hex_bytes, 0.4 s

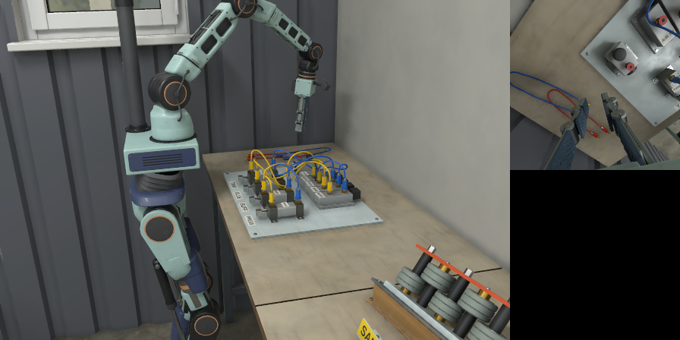R 161 442 1764, -13 99 2, -31 -2 -95, 28. Base. Camera 1454, -1 33 94, 100 3 0

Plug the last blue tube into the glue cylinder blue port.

76A54F9B36F34C0440CC8800800800
